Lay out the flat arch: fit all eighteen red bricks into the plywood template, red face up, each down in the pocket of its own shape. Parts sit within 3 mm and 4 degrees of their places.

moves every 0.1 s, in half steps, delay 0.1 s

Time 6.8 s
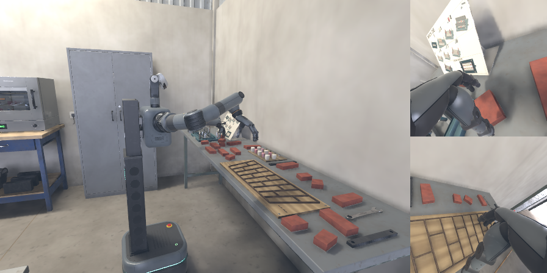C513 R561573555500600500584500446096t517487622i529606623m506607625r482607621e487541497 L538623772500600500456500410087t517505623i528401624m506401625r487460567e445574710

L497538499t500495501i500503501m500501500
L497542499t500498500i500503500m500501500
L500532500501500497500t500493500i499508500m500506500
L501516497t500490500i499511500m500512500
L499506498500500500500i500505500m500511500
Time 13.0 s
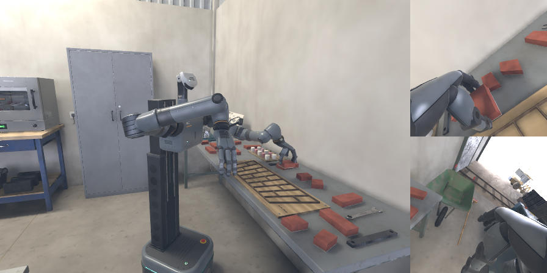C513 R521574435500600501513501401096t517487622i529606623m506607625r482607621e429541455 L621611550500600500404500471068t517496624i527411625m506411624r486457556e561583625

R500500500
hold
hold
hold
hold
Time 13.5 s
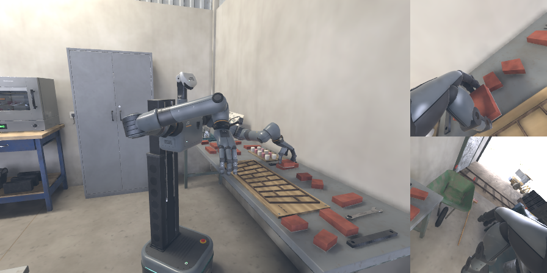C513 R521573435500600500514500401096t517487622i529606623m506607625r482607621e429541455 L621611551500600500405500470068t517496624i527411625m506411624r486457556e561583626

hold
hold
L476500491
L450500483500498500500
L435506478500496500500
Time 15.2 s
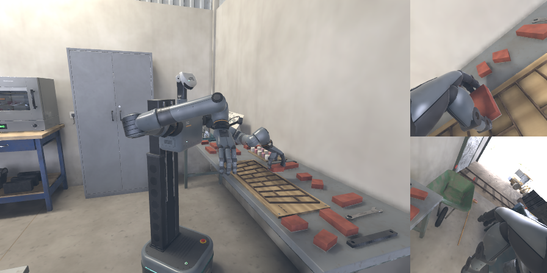C513 R521573436500600500514500401096t517487622i529606623m506607625r482607621e429541455 L604617545500600500405500468068t517496624i527411625m506411624r486457556e558589623

hold
hold
hold
L489512493
L480528486t503477499
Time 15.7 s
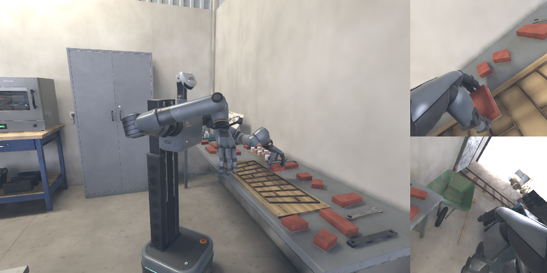C513 R521573436500600500514500401096t517487622i529606623m506607625r482607621e429541455 L604616545500600500405500468068t515496624i527411625m506411624r486457556e558589623

L483536489
L492534494e496508499
L497528499e499504503
L498522501t502483500i500509500m500508500e498504501
L498518501t500494500i500503500m500503500
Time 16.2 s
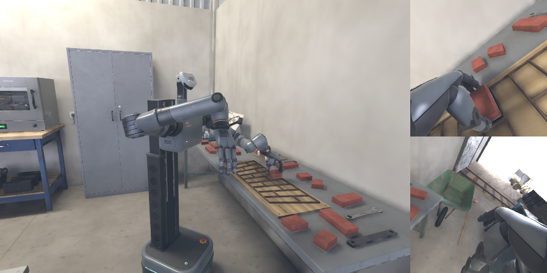C513 R521573436500600500514500401096t517487622i529606623m506607625r482607621e429541455 L601625543500600500405500468069t516496624i527411625m506411624r486457556e556592623

L500516500t500501500i500499500m500499500
Lt500501500i500499500m500499500
L498502501502498499500t500501500i500498500m500498500
Lt500502500i500497500m500497500
L500502500500500500500t500503500i500497500m500497500
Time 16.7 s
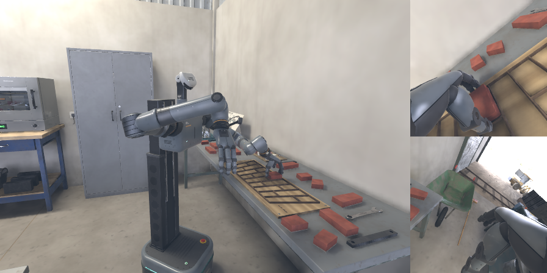C513 R521573436500600500514500401096t517487622i529606623m506607625r482607621e429541455 L601628543500600501406500467073t516499623i528409625m506408625r486457556e555593623

L500500500t500502500
L500494500t500502500i500498500m500498500r500502504
L500474500t501503500i500497500m500497500r500503506
L503452501t501502500r500502507
L520438504500504500500t501503500i500496500m500496500r500501506
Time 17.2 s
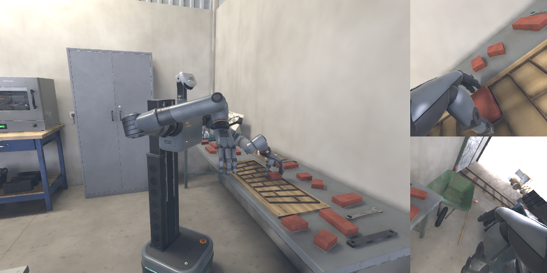C513 R521573436500600500514500401096t517487622i529606623m506607625r482607621e429541455 L601625543500600500405500468082t516503623i528405625m506405625r487459560e556593622

L542436505500506500500r500500505
L568450508500510500500e522460503
L588470510500512500500e521458506
L603484511499514498500
L608494512497516499500
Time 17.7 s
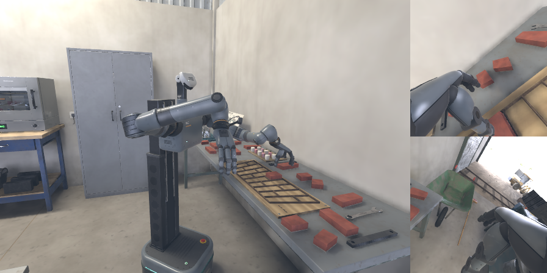C513 R521573436500600500514500401096t517487622i529606623m506607625r482607621e429541455 L618612545500600501403500475087t517505623i528401625m506401625r487460566e561584622

L606502513497514499500
L601508512499514498500
L590520509499514498500
L575530508499510498500
L551542506499506498500
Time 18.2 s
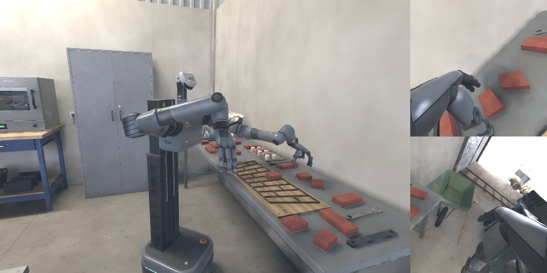C513 R521573436500600500514500401096t517487622i529606623m506607625r482607621e429541455 L645615548499600500401499488087t517505623i528401625m506401625r487460566e563577617

L528544503499504496500
L511530501
L503512501
hold
hold
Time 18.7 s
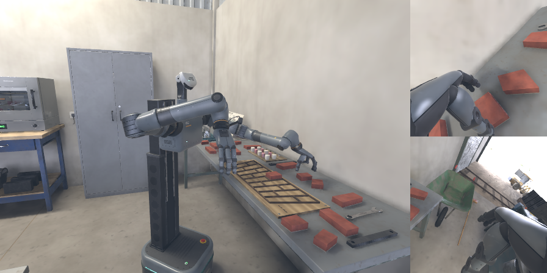C513 R521573436500600500514500401096t517487622i529606623m506607625r482607621e429541455 L650622549501600500400501491087t517505623i528401625m506401625r487460566e563577613

hold
hold
L496520499499500503500t500496500i500502500m500501500
L491540499t500492501i500504501m500504500r500500499
L494546500500498500500t500495500i500505500m500505500r500500501
L498536501t500495500i499509500m500510500e497506499
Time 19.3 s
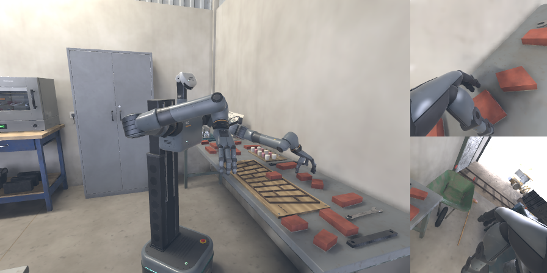C513 R521573436500600500514500401096t517487622i529606623m506607625r482607621e429541455 L649626548500600499400500491082t517502624i528403625m506402625r487460566e562579613

L500520500500500500500t500496500i499510500m500510500r500500501
Lt500495500i500499500m500501500
Li500501500m500501500r500500499
Lt500487500i500504500m500504499r500500497
Lt501480500i499511500m500510499
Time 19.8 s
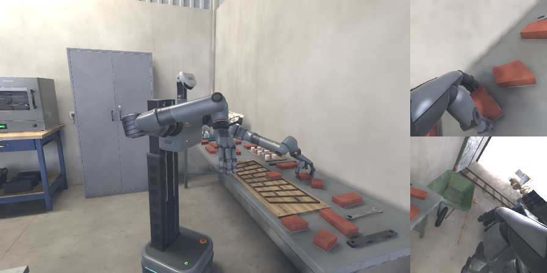C513 R521573436500600500514500401096t517487622i529606623m506607625r482607621e429541455 L649631548500600500400500490072t517497624i528408625m506409625r487460567e561580613

Lt501478499i499511500m500511499r500500497
L501486502t501477499i499512500m500512499r500500497
L501458502r500500497
L492434503500510500500r500500497
L477422508500530500500r500500497
